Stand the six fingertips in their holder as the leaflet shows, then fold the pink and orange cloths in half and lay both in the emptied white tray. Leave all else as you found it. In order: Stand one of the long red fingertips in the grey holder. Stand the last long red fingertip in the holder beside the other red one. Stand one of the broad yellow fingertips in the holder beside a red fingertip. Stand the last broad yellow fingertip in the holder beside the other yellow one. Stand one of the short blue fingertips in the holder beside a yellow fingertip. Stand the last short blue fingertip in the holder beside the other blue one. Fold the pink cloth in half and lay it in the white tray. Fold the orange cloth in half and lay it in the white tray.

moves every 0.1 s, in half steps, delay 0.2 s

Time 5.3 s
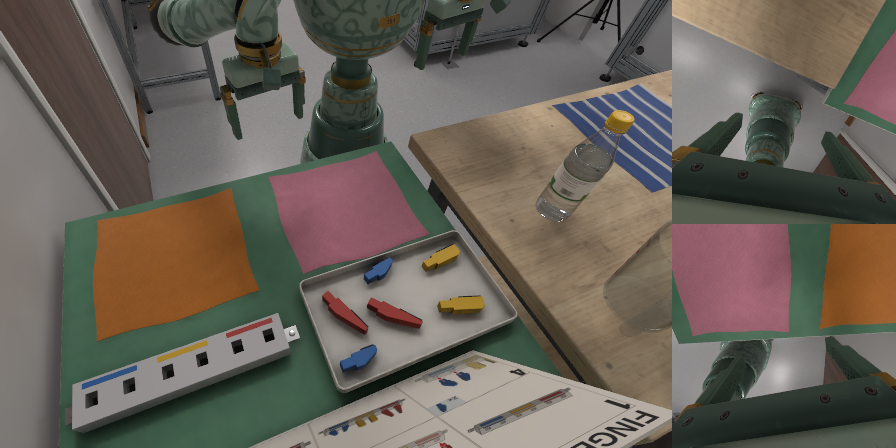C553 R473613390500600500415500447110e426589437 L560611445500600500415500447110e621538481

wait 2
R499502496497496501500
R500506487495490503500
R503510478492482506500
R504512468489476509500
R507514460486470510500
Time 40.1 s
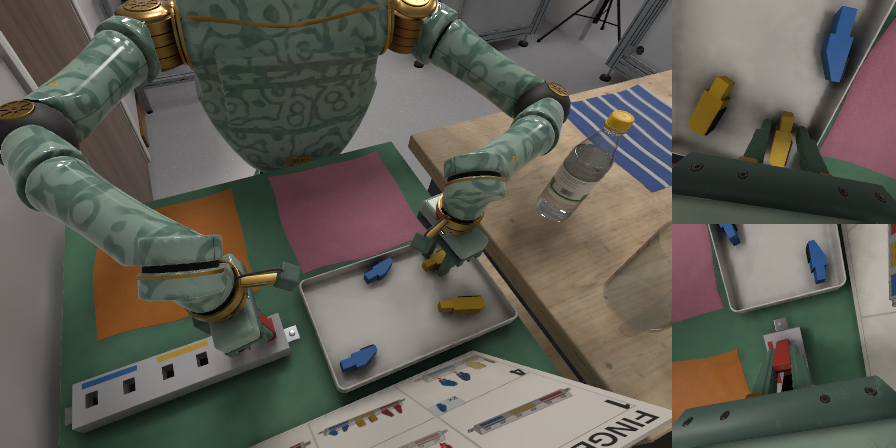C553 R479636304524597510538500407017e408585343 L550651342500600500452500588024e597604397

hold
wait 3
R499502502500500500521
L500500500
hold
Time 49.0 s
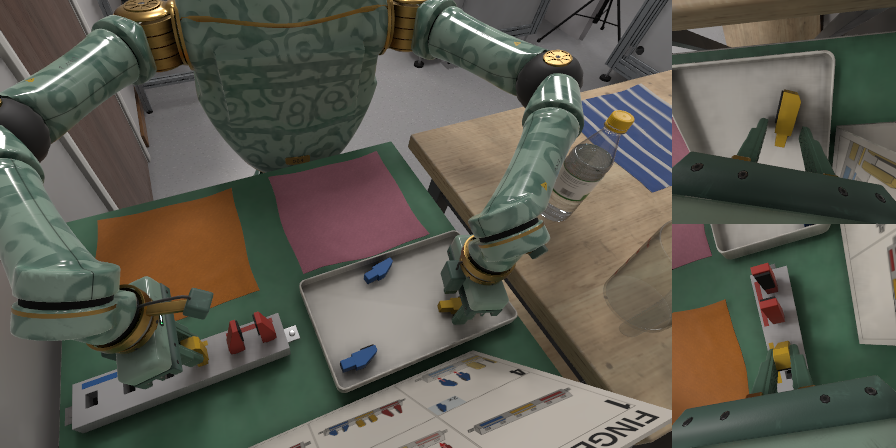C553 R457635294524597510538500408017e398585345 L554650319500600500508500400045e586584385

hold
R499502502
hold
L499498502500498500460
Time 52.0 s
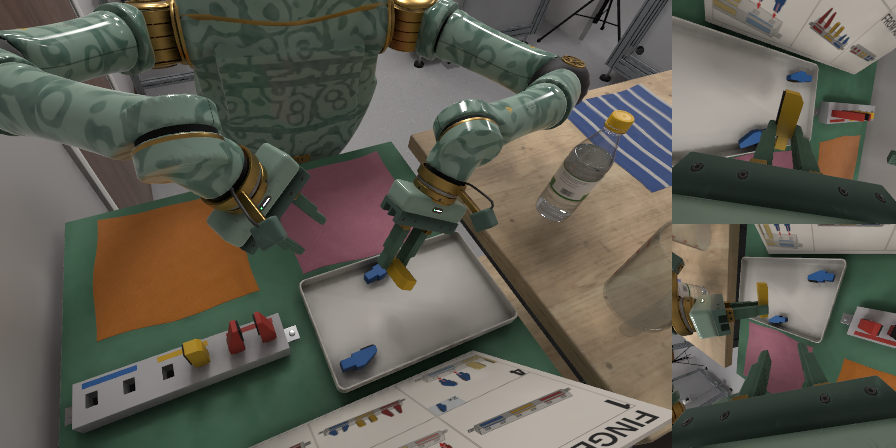C553 R496605326551584517442548434038e403565348 L523629326461582457413452488021e598593397

L440474516434558482500e504528508
L442474516435552480500
L447476514439542480500
L460480512451530484500
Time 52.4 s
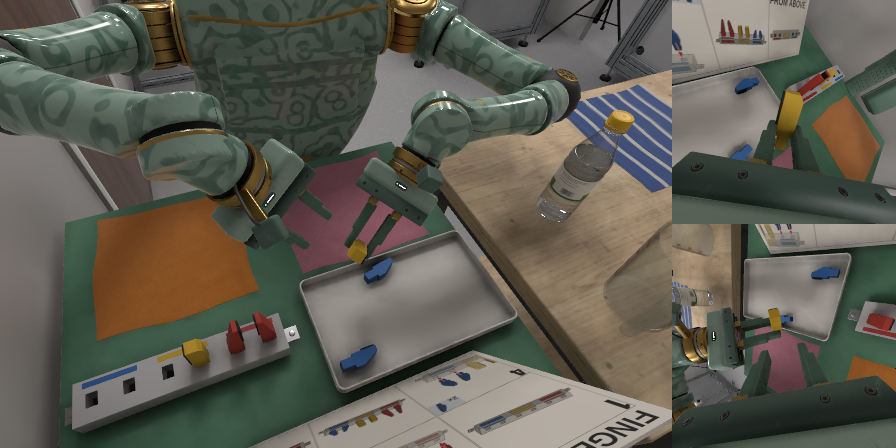C553 R497604326552583518441550437038e403565348 L509623330447563443416473547021e599600399

L476488509470518490500
L488494504487508496500
hold
hold
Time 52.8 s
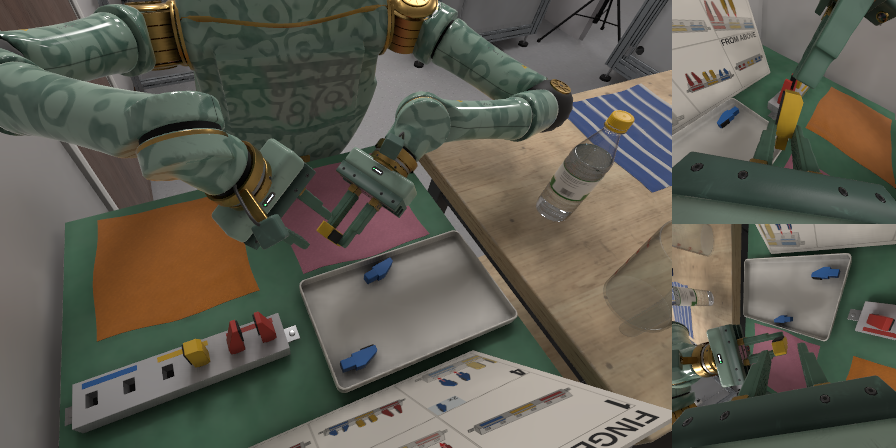C553 R497604326552583518441550437038e403566348 L502620332441550437426499568021e598604399

L502500501500500500500
hold
hold
L499498502
hold
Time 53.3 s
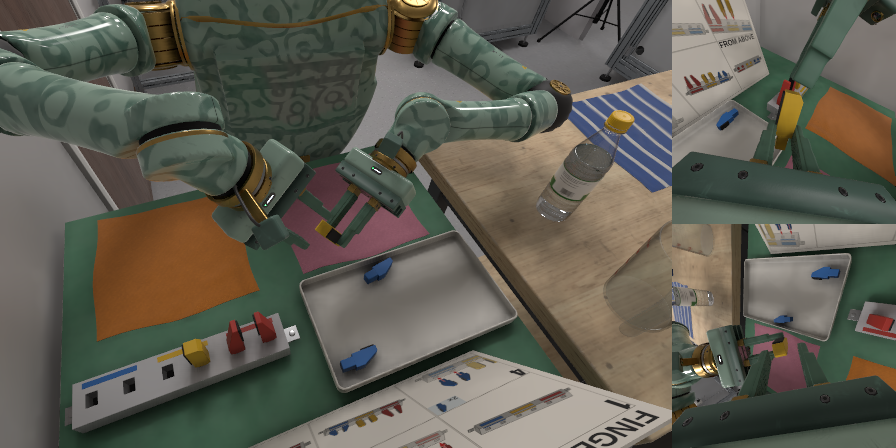C553 R497604326552583518441550437038e403566348 L501620332441550437427500568021e598605399

hold
R505502504
R509506509497502501500
R516518516496502501500
R519528519
R518532516498500499500
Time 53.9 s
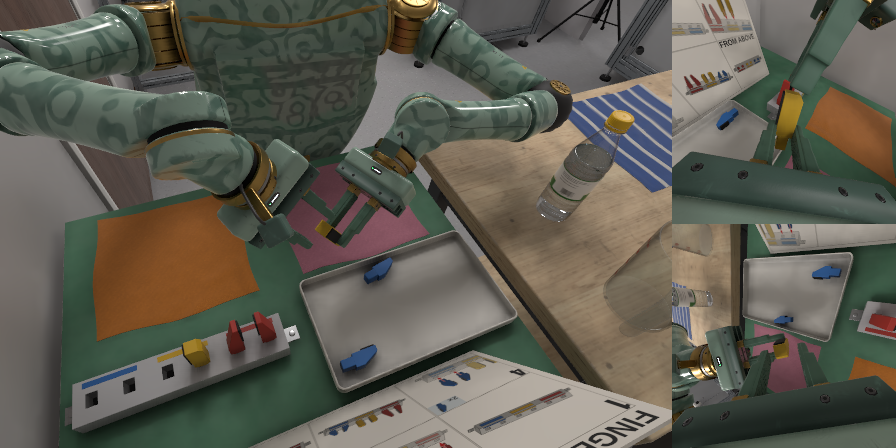C553 R498606327552584517441549436038e404565347 L501620332441550437427500568021e598605399

R513526513
R506516508
R503506505500500500462
hold
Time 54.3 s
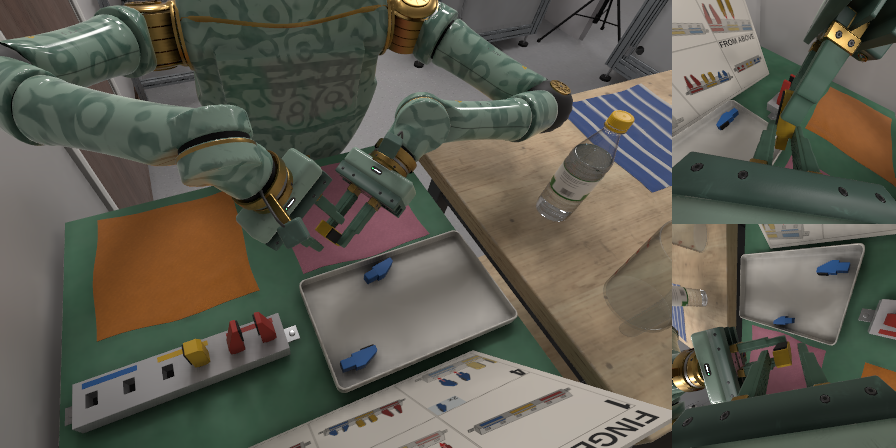C553 R502612330552584516441549436038e405568346 L501620332441550437427500568021e598605399

hold
hold
L499500502500500500523
hold
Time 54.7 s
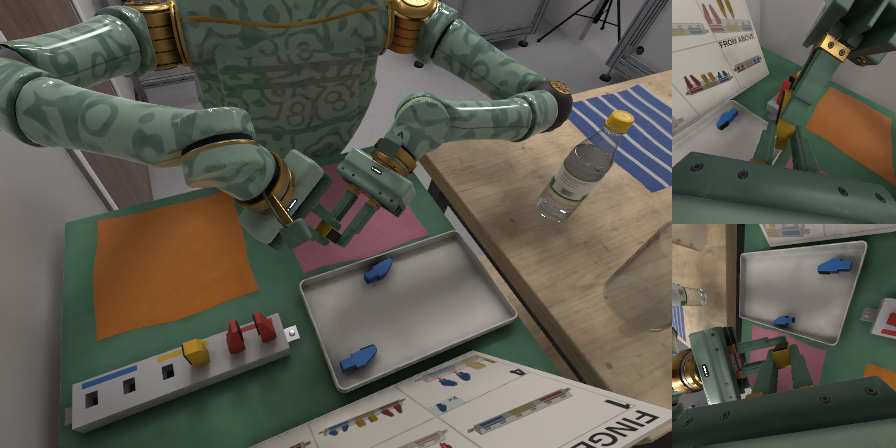C553 R502613331552584516441549436017e405568346 L501620332441550437427500568021e598605399

hold
L500498500
R499496502
R496490499 L504494508
R490482492497498501500 L512490515501500498494
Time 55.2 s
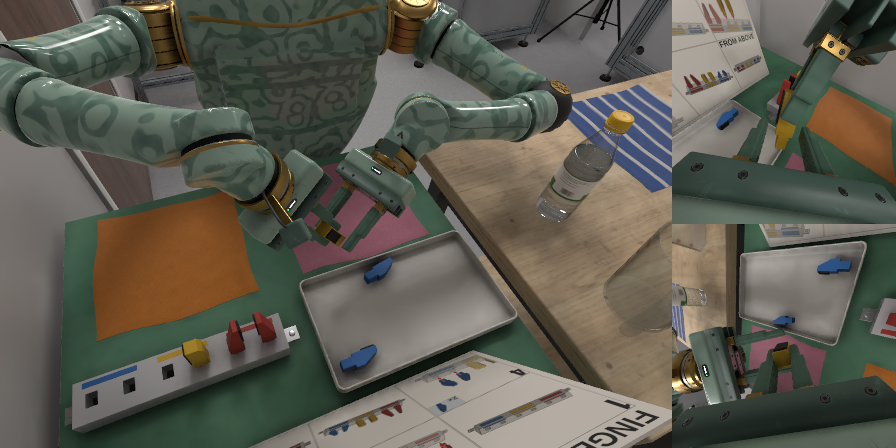C553 R502612331552584516441549436017e405568346 L501620332441550437427500568044e598605399

R477478482493492502500 L520488521502502494500
R461480472489484503500 L528490524508502490500
R435494455482468504500e475506504 L529512514519504475500
R413506439473454506500e469514504 L531536502530508460500
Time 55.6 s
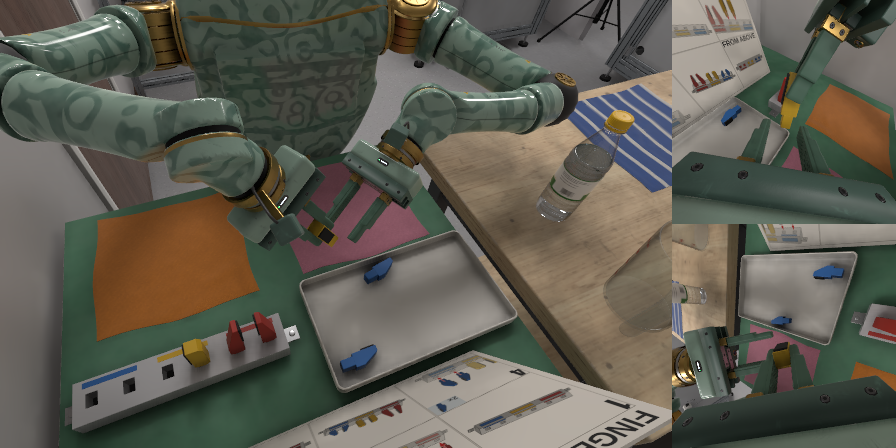C553 R498609328551585515443546432017e404567347 L505618335442553438427501569038e600602401

R401512431470446507500e472518503 L531550496540512450500
R397512430470442509500 L535552497543514447500
R397512428470440509500 L538552500545514446500
R397510428470438509500 L538548500547514446500
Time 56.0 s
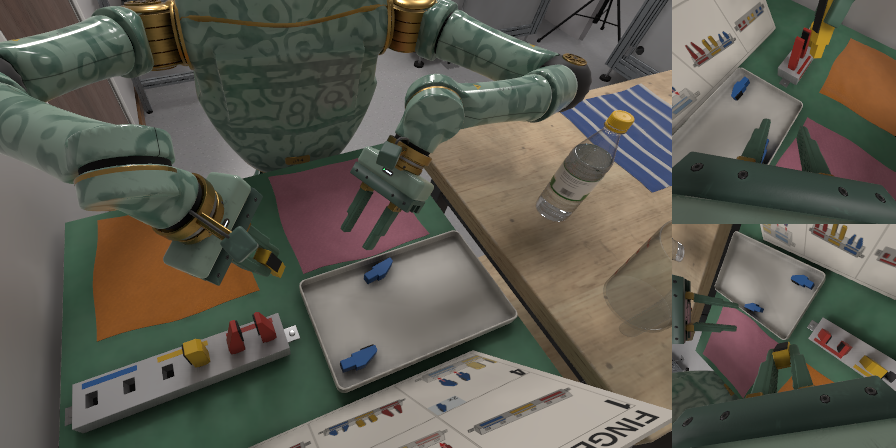C553 R479610314542590514470528409017e398570348 L512626335459580457433506574038e598592397

R396514427473438510500 L534542499546514452500
R399518431475440511500 L530534499539514460500
R418532443480450510500 L522522499526510473500
R440548459485462508500 L513512500513504485500
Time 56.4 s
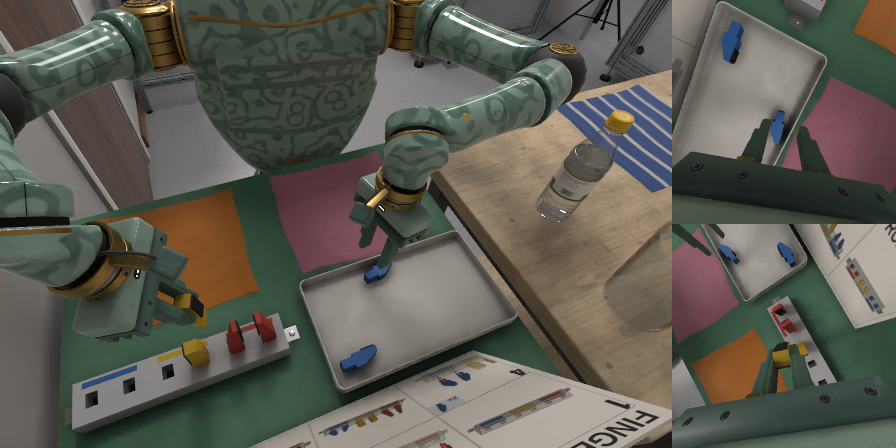C553 R457613298531594512514508401017e396575347 L520636335490599490443502582038e586582385

R465560478492478504500 L506504502504500493500
R486560491497492503500
R498544499
R501524503
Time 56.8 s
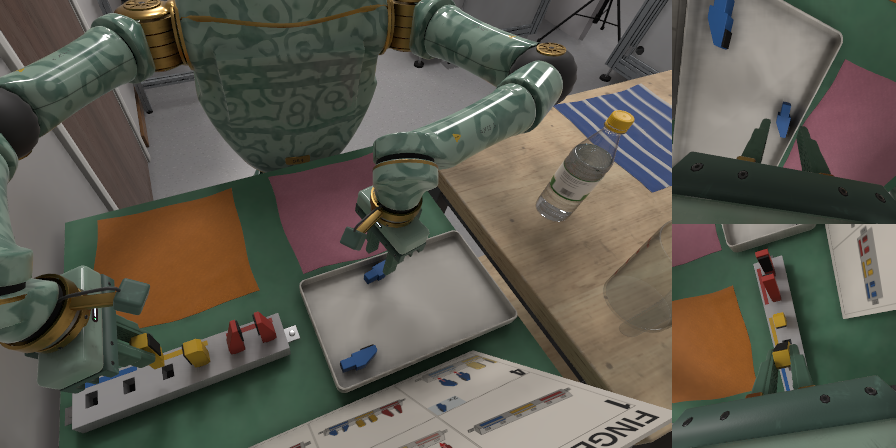C553 R445624290524596510537501407017e396581346 L523639335500600500446500584038e580580381

hold
R500502500
hold
hold
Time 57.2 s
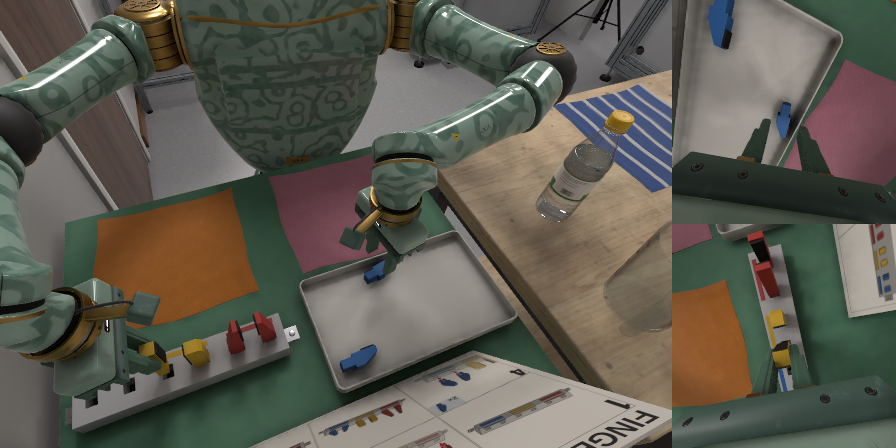C553 R446629290524597510537500407017e395585346 L523639335500600500446500584038e579580381

R499498502
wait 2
R499500502498498499500 L501498498
R501504503 L501500496
R501512503e497500501 L504504495
R501518503 L504508495
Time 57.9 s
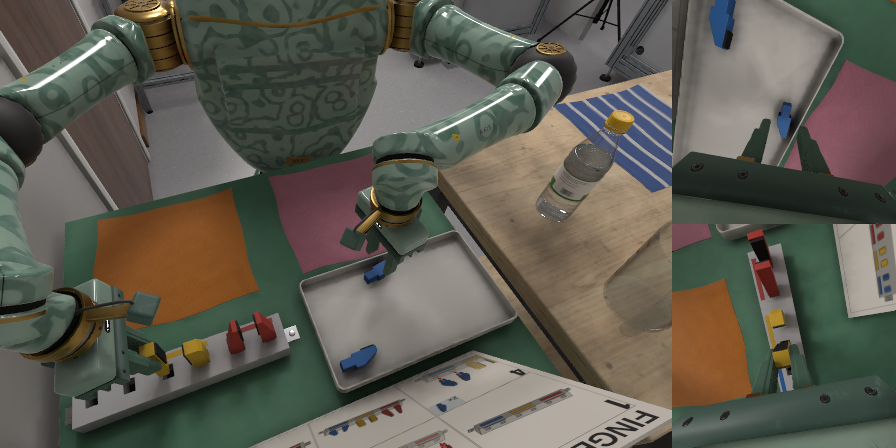C553 R446629290524597509538499408017e395585346 L523639334500600500446500584038e579580381

R499520502 L503520497
R499522502 L501534498
R500522500 L500542500500498500500
R500520500 L502544501
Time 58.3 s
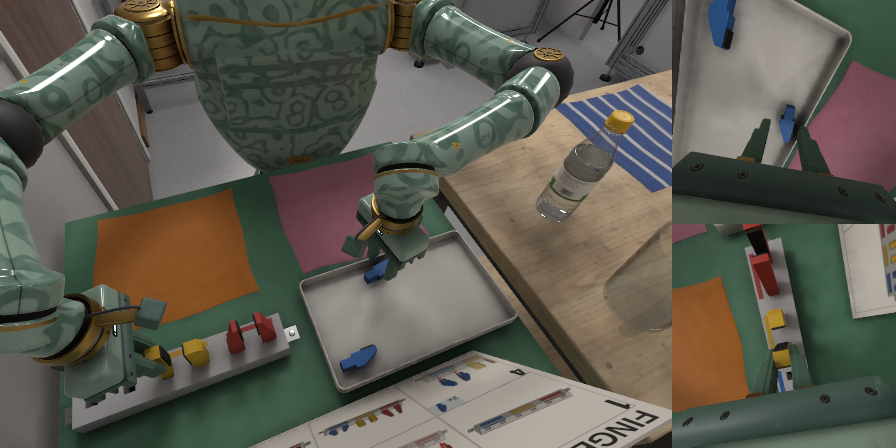C553 R446633290524597509538499408017e394586346 L524642333500600500446500584038e579581381

R499512502 L501536503
R499506502 L499524502
L499510502
L500502500
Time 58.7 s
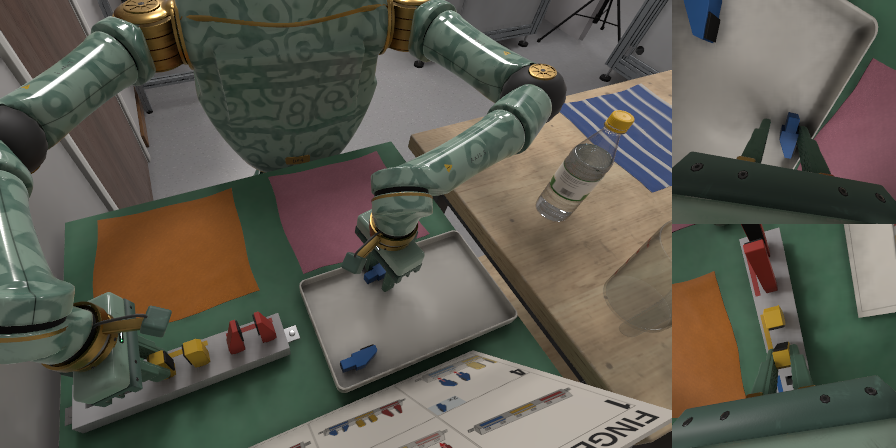C553 R446637290524597509538499408017e394589346 L524651333500600500445500584038e579587380

L500500500
L500500500500500500462
hold
hold
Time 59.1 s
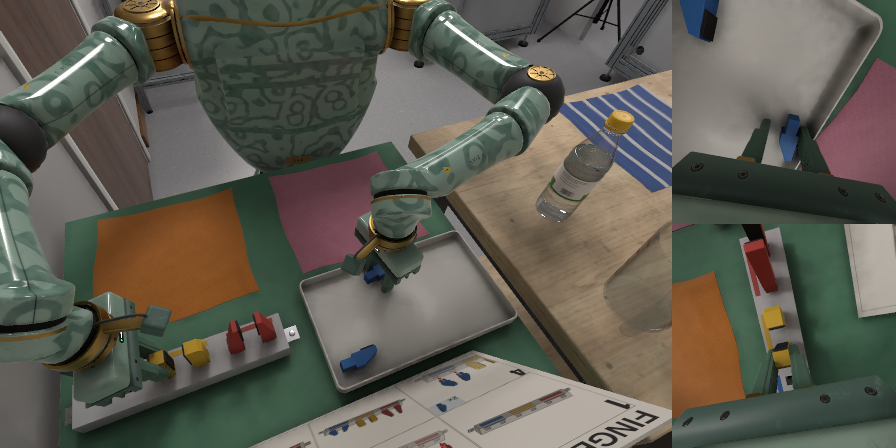C553 R446637290524597509538499408017e394589346 L524652333500600500445500584035e579588380

hold
hold
hold
R500502500500500500521
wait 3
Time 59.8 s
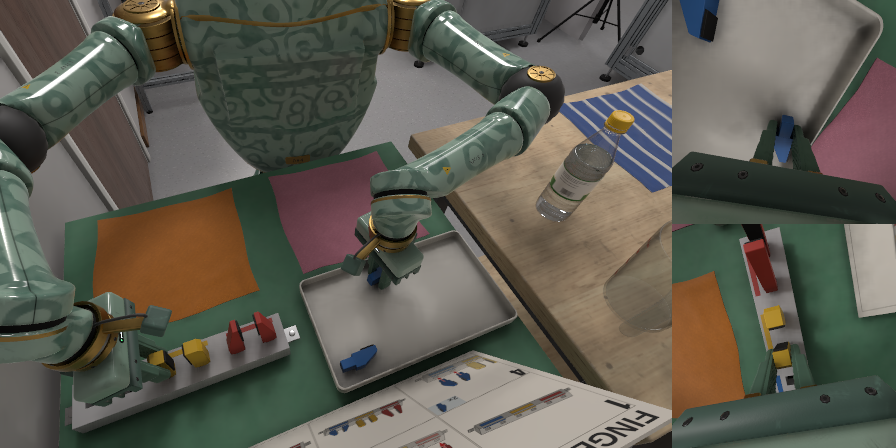C553 R446637290524597509538499408035e394589346 L524652333500600500445500584021e579588380

R499494502 L499496502
R499486502 L499488502
R501468503 L499470502499502502500
R503446503500502500500 L497450501499506502500
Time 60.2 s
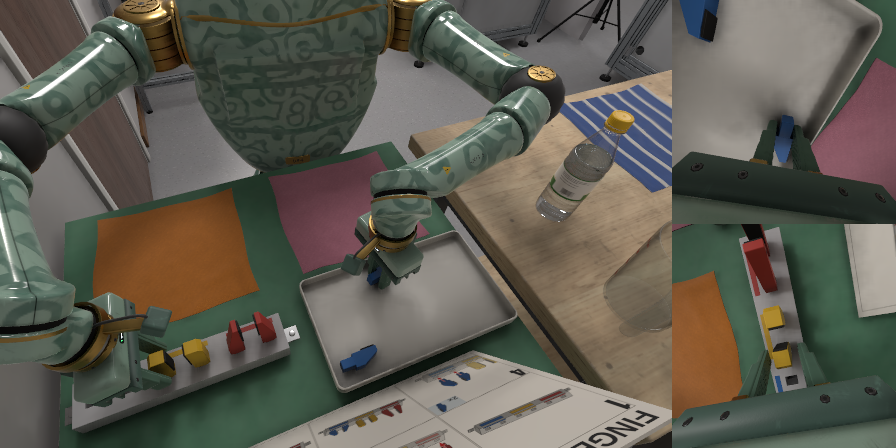C553 R446637290524597509538499408038e394589346 L524651333500600500445500584021e579588380

R516438514505512497500 L494444500495518503500
R535444528509526497500 L488454498489538507500
R561454545515540494500 L482468498482558511500
R583460561522556490500 L477478499475574513500
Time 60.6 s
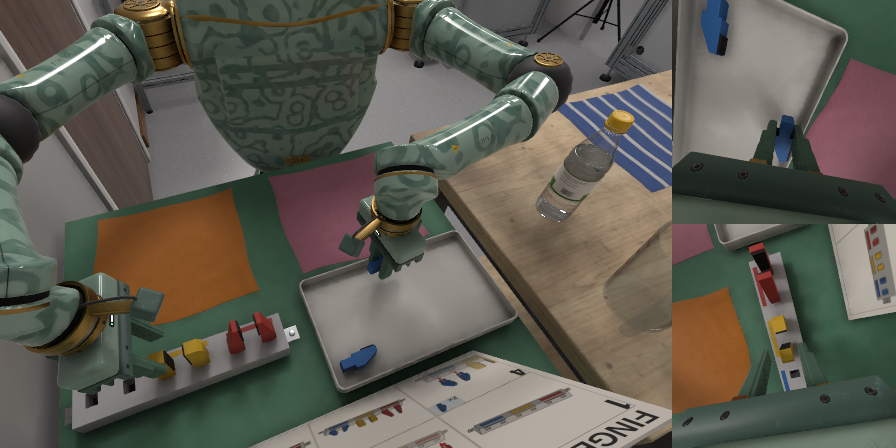C553 R448626292526596510532501405038e394584346 L523642333498600497454502589021e580583381

R595462569528564490500e501468504 L473480497469580511500
R598464573530566491500e505466504 L473480497464582507500
R599464575533566490500e510470501 L474480496461582504500
R599462575537564491500e516470501 L474478496458580501500
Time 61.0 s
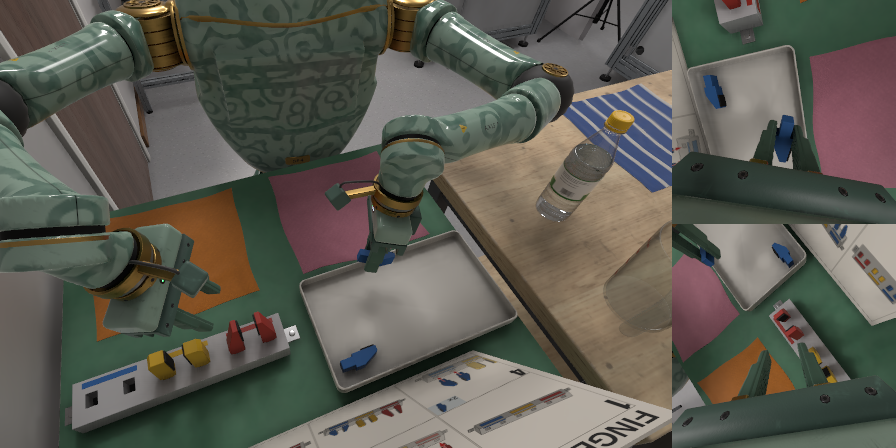C553 R466618305536593513491517402038e394578347 L517637332484597483508519598021e585589384

R595464569537560491500e521470501 L472478497455578496500
R585468562532552492500 L473478497452576492500
R560476547525538494500 L472480497448574491500
R534486526516522497500 L471480499445572488500
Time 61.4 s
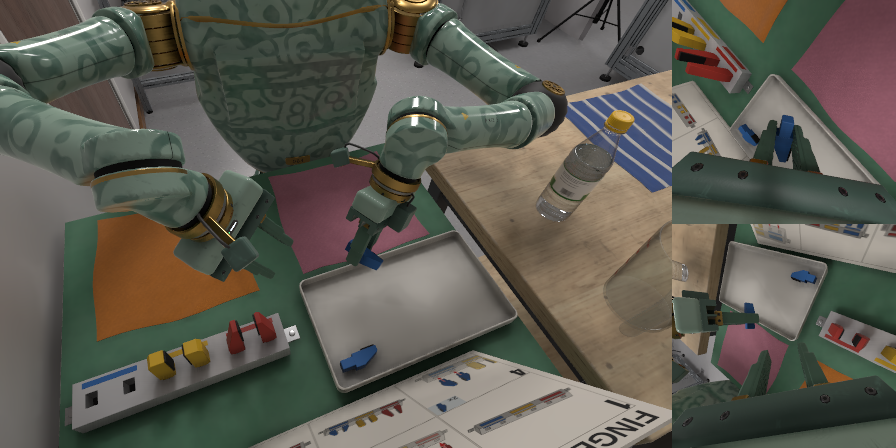C553 R487610321548586516450542424038e397571348 L511632331469589467560545566021e588598387

R515494511 L473478497444568484500
L473476497441564480500
R501500503501500498500 L473476497437562479500
R500500500 L473476499436560477500
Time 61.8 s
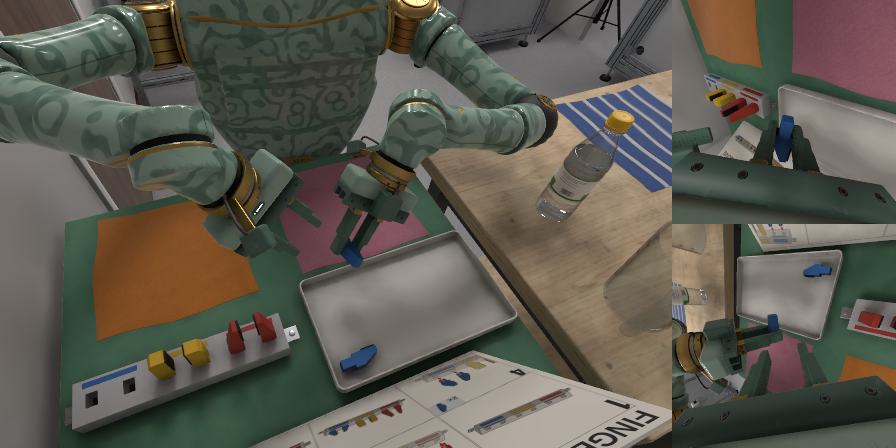C553 R494608326552584517441549436038e400568348 L505627330456576453585552504021e590607390

L473478499435554474500
L475478498435548474500
L481480500446538478500
L487486500463524484500
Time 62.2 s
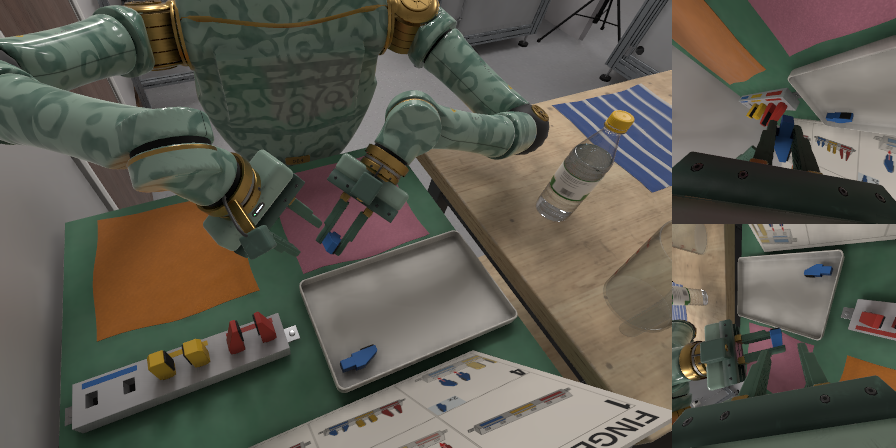C553 R494608326552583518441550436038e400568348 L499622330445559441582523447021e590613393

L493494502480512491500
L497498501
L500498500498502499500
hold
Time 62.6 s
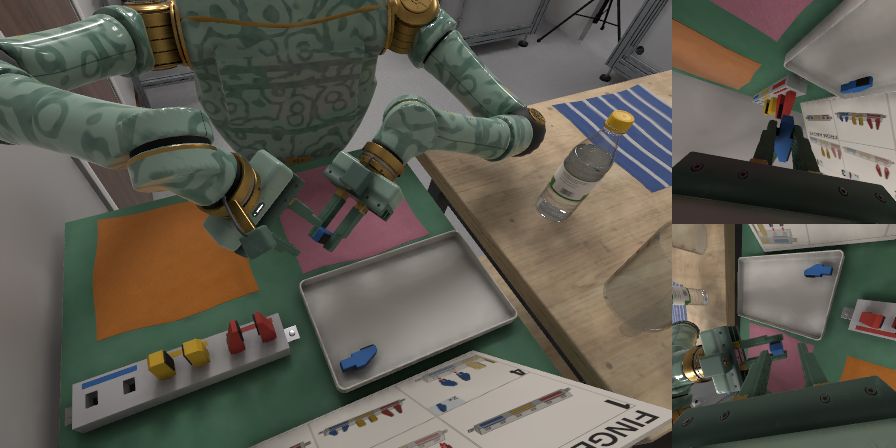C553 R494608326552583518441550436038e400568348 L497620330441550437573500432021e591616395

hold
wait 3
R504500506503500499500
R511504512
R517514518505502497500
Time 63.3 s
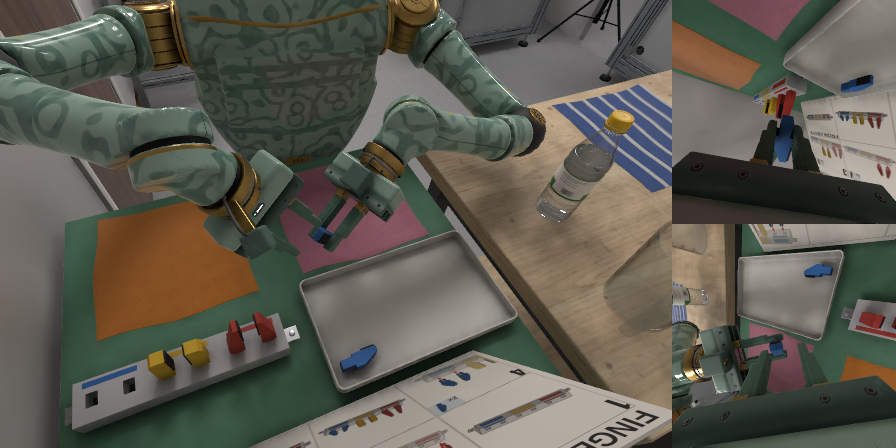C553 R494608326552583518441550436038e400568348 L497620330441550437573500432021e591616395

R520520521508502494500
R516518516508502496500
R508512509
hold
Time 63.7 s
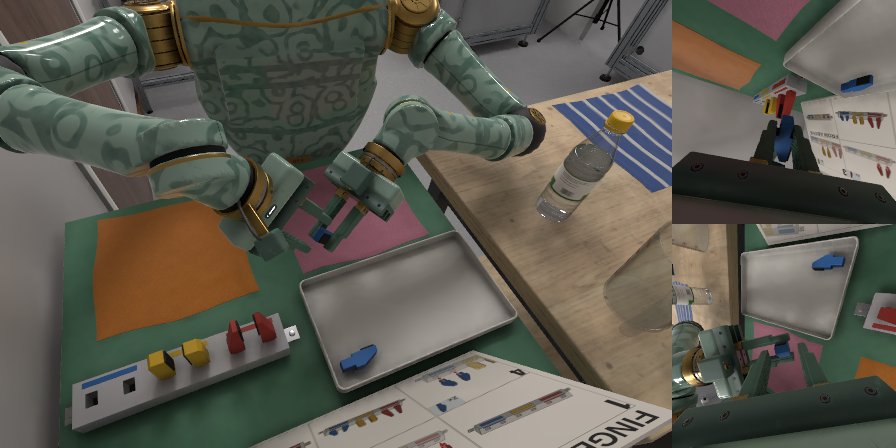C553 R498611329555581521442555440038e401570347 L497620330441550437573500432021e591616395

R501500503500500500462
R499500502
hold
hold
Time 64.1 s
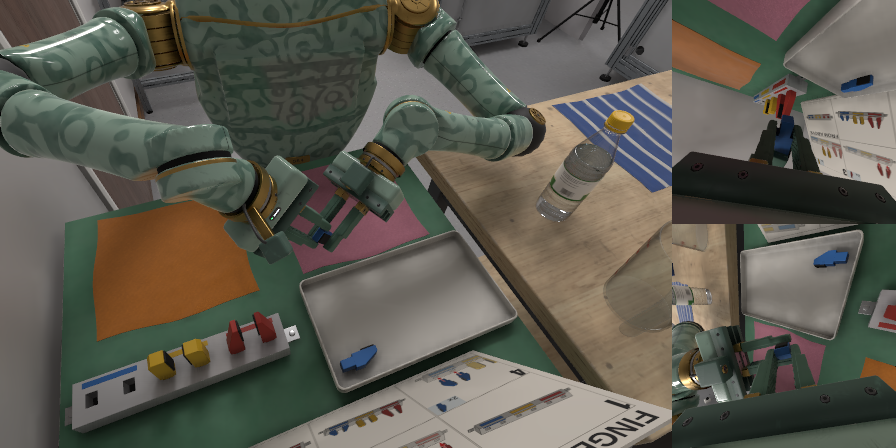C553 R498612330555581522442555440017e402571346 L497620330441550437573500432021e591616395

L499498502500500500523
hold
hold
hold
R500496500
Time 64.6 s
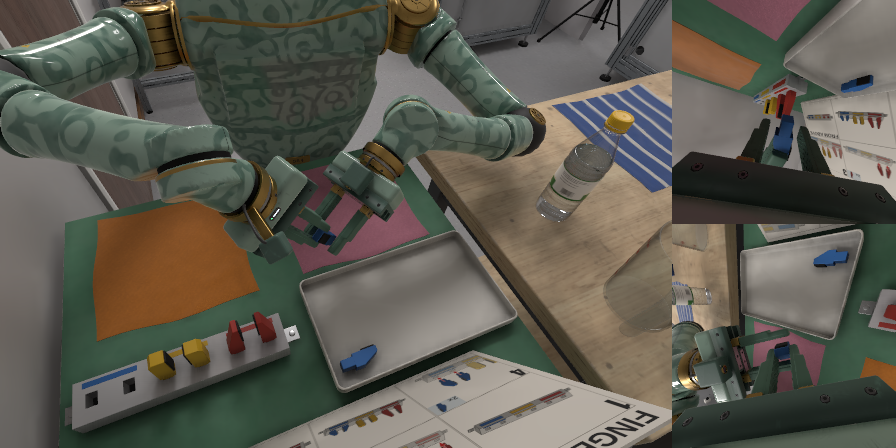C553 R498613330555581522442555440017e401571346 L497620330441550437573500432044e591616395

R497490497 L504494508
R490484492 L512490515500498500494
R478480482504510508500 L520486517505496504500
R463480471509520516500 L524486516514492509500
